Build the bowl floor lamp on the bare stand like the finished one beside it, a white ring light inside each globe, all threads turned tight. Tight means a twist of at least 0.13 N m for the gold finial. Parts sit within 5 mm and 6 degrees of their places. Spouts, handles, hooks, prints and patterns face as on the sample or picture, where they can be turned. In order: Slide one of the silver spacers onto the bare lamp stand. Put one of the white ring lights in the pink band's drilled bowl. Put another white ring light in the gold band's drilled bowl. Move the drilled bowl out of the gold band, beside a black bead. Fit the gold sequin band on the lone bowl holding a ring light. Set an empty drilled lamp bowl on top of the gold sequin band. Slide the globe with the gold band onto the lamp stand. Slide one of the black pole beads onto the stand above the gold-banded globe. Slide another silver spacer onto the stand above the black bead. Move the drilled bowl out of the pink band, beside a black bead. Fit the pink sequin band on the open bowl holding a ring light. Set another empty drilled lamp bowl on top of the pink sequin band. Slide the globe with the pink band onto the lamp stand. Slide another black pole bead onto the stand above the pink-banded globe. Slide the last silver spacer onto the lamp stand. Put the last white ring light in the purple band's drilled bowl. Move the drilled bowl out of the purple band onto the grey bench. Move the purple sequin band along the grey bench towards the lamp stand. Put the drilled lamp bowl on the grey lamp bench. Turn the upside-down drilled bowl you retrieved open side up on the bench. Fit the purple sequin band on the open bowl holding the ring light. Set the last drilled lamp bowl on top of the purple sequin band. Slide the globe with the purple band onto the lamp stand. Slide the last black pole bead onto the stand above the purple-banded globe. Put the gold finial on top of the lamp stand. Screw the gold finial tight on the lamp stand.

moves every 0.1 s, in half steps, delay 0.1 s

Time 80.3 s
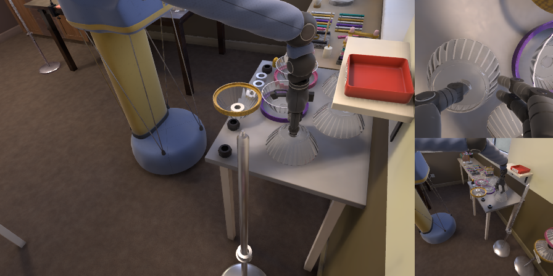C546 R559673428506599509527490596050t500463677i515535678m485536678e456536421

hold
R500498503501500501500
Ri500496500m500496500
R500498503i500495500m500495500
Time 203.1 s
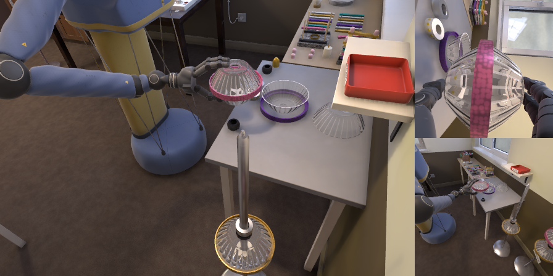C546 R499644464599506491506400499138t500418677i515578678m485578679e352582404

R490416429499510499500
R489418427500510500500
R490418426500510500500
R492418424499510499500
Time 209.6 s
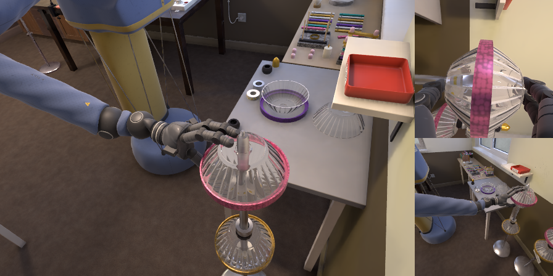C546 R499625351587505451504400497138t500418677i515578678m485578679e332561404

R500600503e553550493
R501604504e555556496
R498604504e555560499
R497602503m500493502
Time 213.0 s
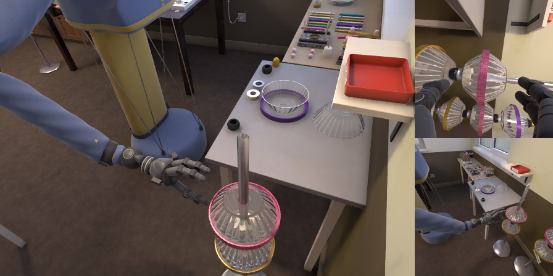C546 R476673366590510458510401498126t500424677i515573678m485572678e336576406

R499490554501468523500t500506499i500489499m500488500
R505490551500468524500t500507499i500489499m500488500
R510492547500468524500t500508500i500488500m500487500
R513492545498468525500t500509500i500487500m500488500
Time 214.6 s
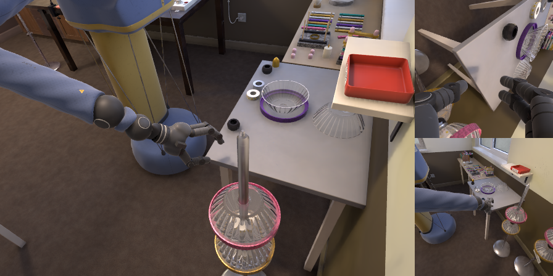C546 R485669402571567522553429546062t500456676i515540677m485541678e330554404

R516490539482472516500
R516490539481474514500
R515490538479474513500
R513492539481474512500
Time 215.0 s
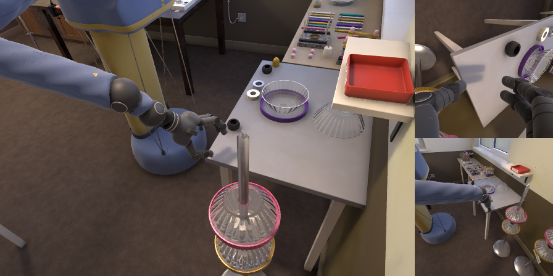C546 R487668410559577525548442565066t500455677i515543678m485543678e337554402

R513492539481474512500
R514492541480474510500
R514492541478474509500
R513492542478476506500e543494491
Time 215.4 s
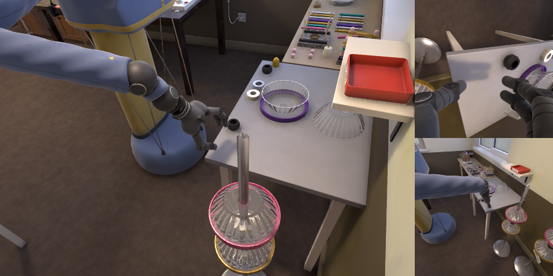C546 R490667418549584523538456582066t500455677i515543678m485543678e346553400

R513492542478476506500e543490491
R514494546479476503500
R514496546479476503500
R514494546477476501500
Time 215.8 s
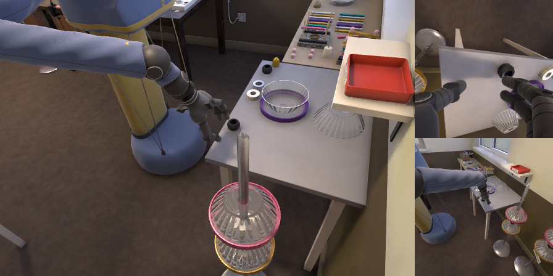C546 R493667427543589517523471593066t500455677i515543678m485543678e354552398

R515496548477478499500
R517500552479478497500
R518504554479478497500
R519508555480478496500
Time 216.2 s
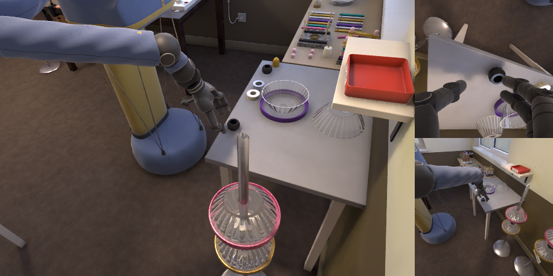C546 R496667436541591510506487599066t500455677i515543678m485543678e362552397

R520518547483482496500e538510498
R518524535486484496500e533508498
R514522522490488495500
R508516512495494497500
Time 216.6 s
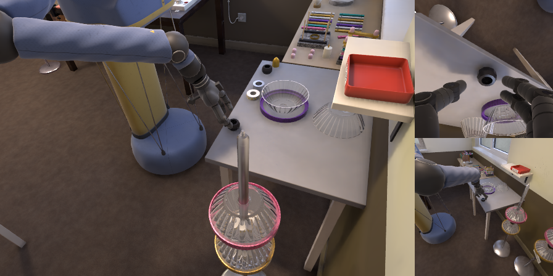C546 R500672445543590505493498600066t500455677i515543678m485543678e371554397

R501506507
hold
hold
hold
R503510503
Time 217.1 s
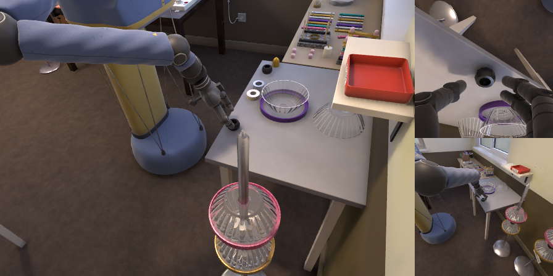C546 R501673446544590504491500600066t500455677i515543678m485543678e373555397

R505522503
R508530503
R510530505
R508528506
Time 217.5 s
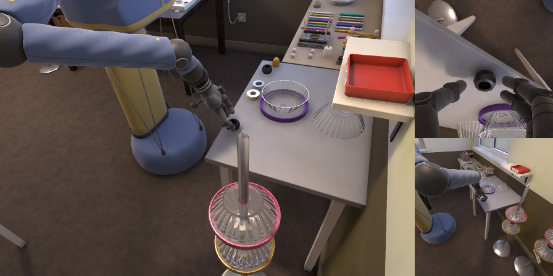C546 R502678446543590504491500600066t500455677i515543678m485543678e375558397

R507520505
R504508502
R500500500
hold
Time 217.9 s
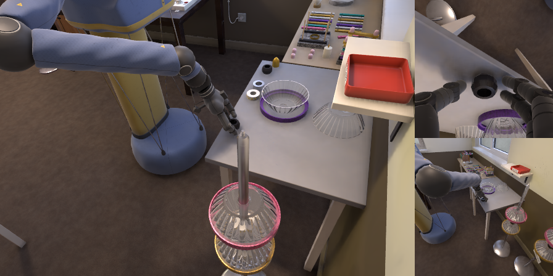C546 R504683446543590504491500600066t500455677i515543678m485543678e377560397

Rt500505499i500496500m500496500
Rm500495500
Rt500505499i500495500
Rt500505500i500495500m500495500
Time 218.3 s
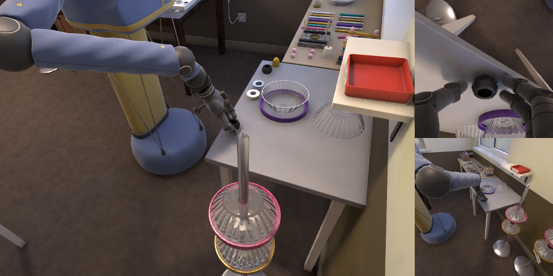C546 R504683446544590504491500600061t500458676i515542678m485541678e377560397

Rm500495500
Rt500504500i500496500m500495500
Rt500504500i500496500m500495500
Rt500504500i500496500m500495500
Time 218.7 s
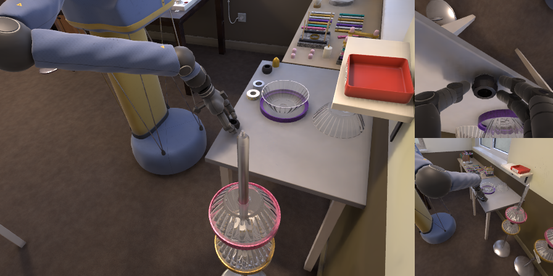C546 R504683446544590504491500600051t500463676i515537678m485536678e377560397

Rt500504500i500496500m500495500
Rt500499500i500496500m500501500
Ri500496500m500501500
Ri500496500
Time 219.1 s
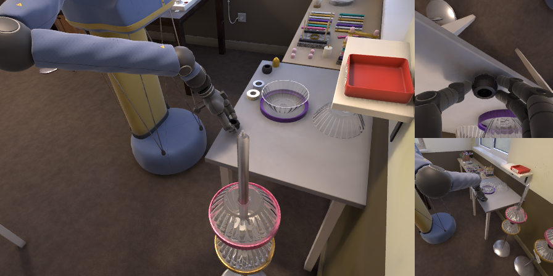C546 R504683446544590504491500600046t500465676i515533678m485534678e377560397

R500498503t500502500i500499500m500498500
Rt500509498i500496499m500493498
Rt500515497i500492498m500489498
Rt500515496i500490497m500489497
Rt500515496i500489497m500488497
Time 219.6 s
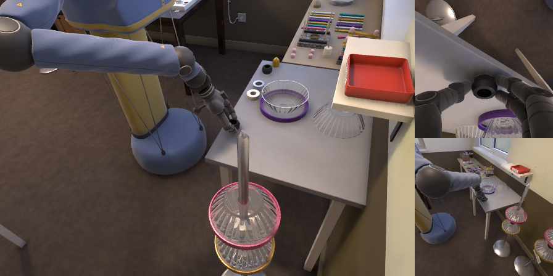C546 R504683446544590504491500600043t500466676i515531678m485533678e377560397

hold
hold
R500484503
R500470503
R500458503
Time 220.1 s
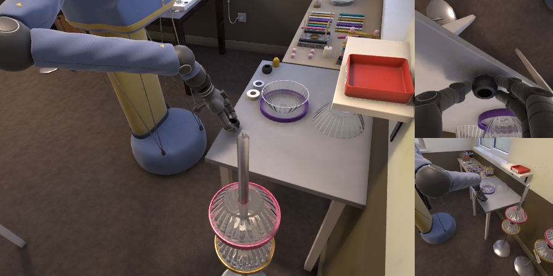C546 R504681446544590504491500600042t500467676i515531678m485533678e377560397

R500450500e489476496
R499440490e483470496
R498430480500502500500e476468497
R498418464499504501500e470466497
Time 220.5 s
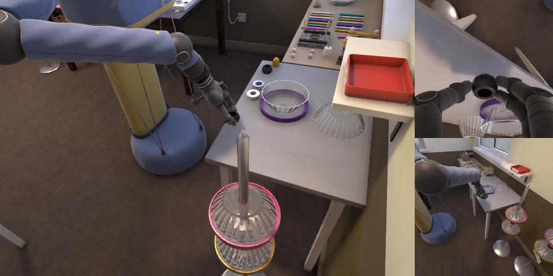C546 R504670444544590504491500600042t500467676i515531678m485533678e375555397

R499408450500506500500e465462499
R497406439500506500500e460462500
R497406436500508500500e464462502
R496408435499508501500
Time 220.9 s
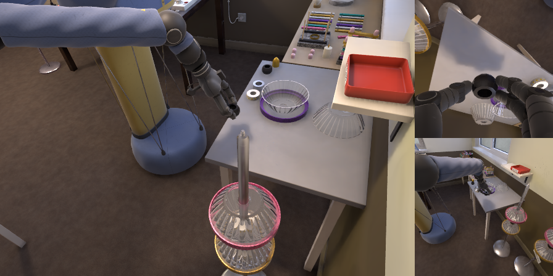C546 R503652433544590502496500600042t500467676i515531678m485533678e367547396

R496410432499508501500
R496414429500510500500
R497414428500510500500
R496414426499510501500
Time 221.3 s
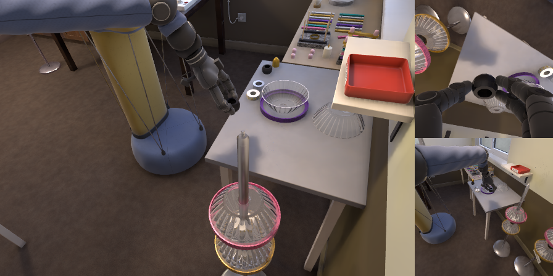C546 R502634418544590499502500600042t500467676i515531678m485533678e360541397

R497416428499510501500e486474502
R497416428500512500500e490470504
R496418426500510500500
R496418423499510501500
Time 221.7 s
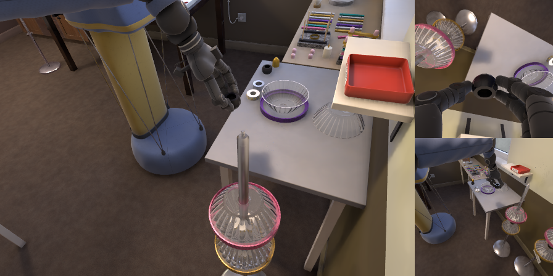C546 R502617401544590496510499600042t500467676i515531678m485533678e357535398

R496416420499510501500
R498420422499510501500
R496422420499510501500
R498422419497510500500
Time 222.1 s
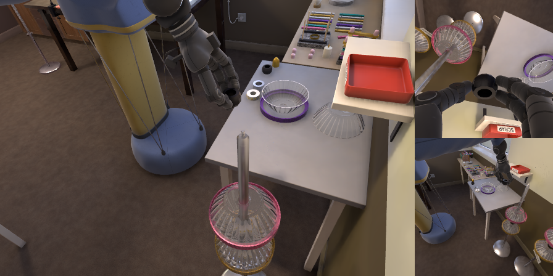C546 R501600384543590494517499599042t500467676i515531678m485533678e357531398

R498424419497510500500e518474500
R499428418497510500500e521472500
R501430414499510501500
R503438412499508501500e531468502
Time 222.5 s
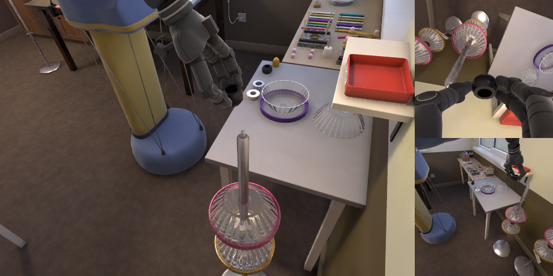C546 R501585365543590490523500597042t500467676i515531678m485533678e360525398

R508448415499506499500e532460503
R509464425497506500500
R512484444
R515502466497504500500
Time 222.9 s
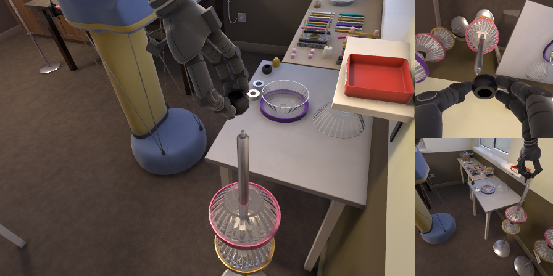C546 R503576347542590489527499596042t500467676i515531678m485533678e367517399

R515512481
R507508493
hold
hold
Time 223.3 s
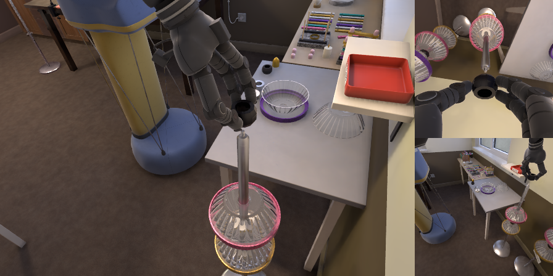C546 R505578343542590488528500596042t500467676i515531678m485533678e371517398

hold
hold
hold
R500498506
hold
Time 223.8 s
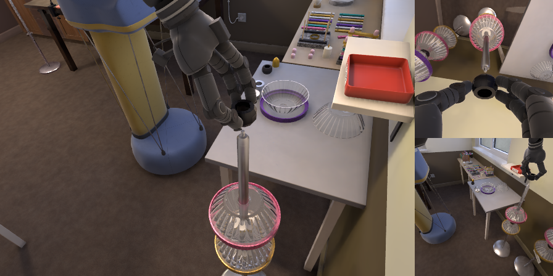C546 R505578343542590487529500596042t500467676i515531678m485533678e371518398

R500496506
hold
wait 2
R497508503
R497522503503498500500
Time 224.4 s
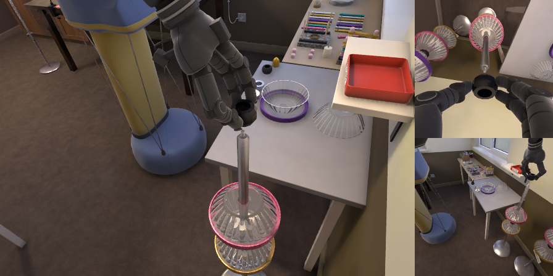C546 R505579343542590487529500596042t500467676i515531678m485533678e371518398

R497534503
R498538504
R498534504
R498524504
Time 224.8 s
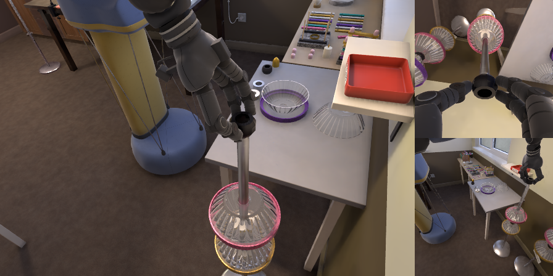C546 R505586343542590489528499596042t500467676i515531678m485533678e370521398

R498518504
R498520504
R500532503e501510499
R500544503
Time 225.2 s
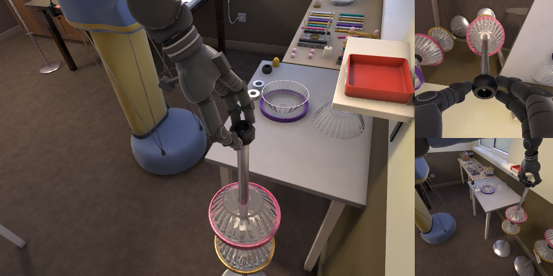C546 R505592343542590489528499596042t500467676i515531678m485533678e370523397

R500560503
R498578504
R498594504
R500602503
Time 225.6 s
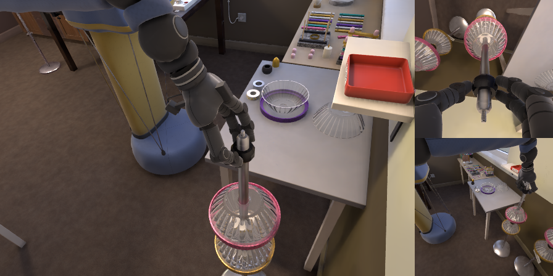C546 R505608343542590489528499596042t500467676i515531678m485533678e369528397

R500604503e500538497
R497606503e506538498
R497604503e509538498
R497600503e510538496
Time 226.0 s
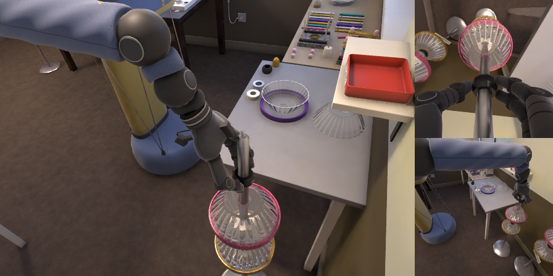C546 R505631343542590489528499596042t500467676i515531678m485533678e369535396

R500580503
R498560504
R498536504
R500518503t500511497i500491498m500491498
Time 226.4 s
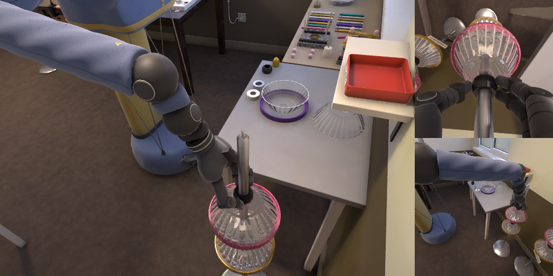C546 R505648343542590489528499596042t500467676i515531678m485533678e371542396

R500508503t500504499i500497499m500497499
R500500503t500499500i500501500m500501500
Rt500498500i500502500m500502500
Rt500497500i500503500m500503500
Rt500496500i500504500m500504500
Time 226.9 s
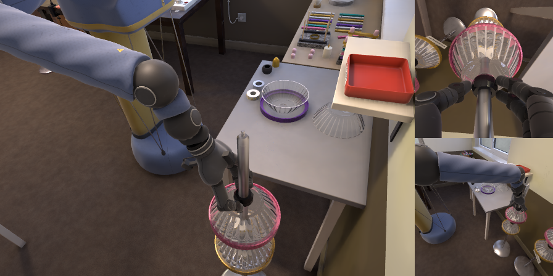C546 R505650343542590489528499596046t500465676i515533678m485534678e371543396

Rt500491500i500511500m500509500
Rt500493500m500507500
Ri500510500
hold
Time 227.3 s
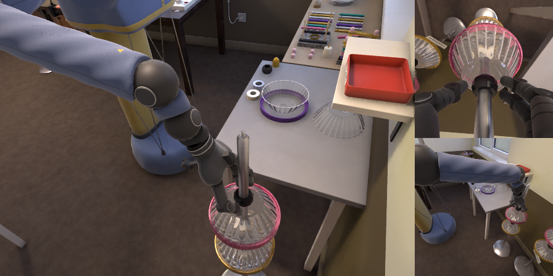C546 R505650343542590489528499596062t500457676i515542678m485542678e372543396

Ri500502500
Ri500499500
hold
Ri500498500
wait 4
R499494501
hold
hold
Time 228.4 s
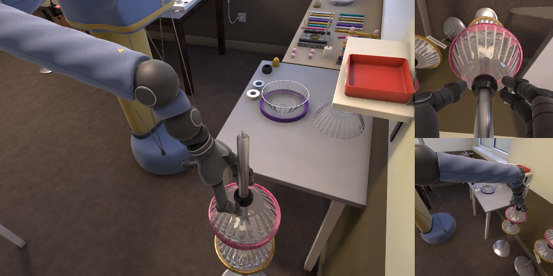C546 R505650343542590489528499596064t500457676i515543678m485543678e372543396

hold
R488494508
R472490511t500498500i500500501m500501500
R452486515
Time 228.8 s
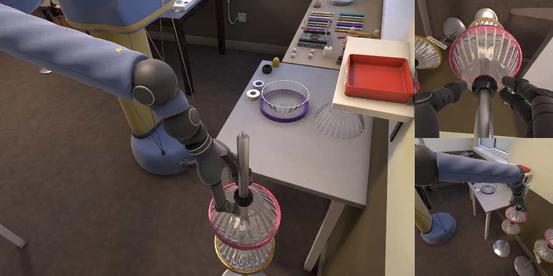C546 R503650344542590489528499596064t500457676i515543678m485543678e370543396

R443484521
R450488522
R467490526
R475494544500498500500
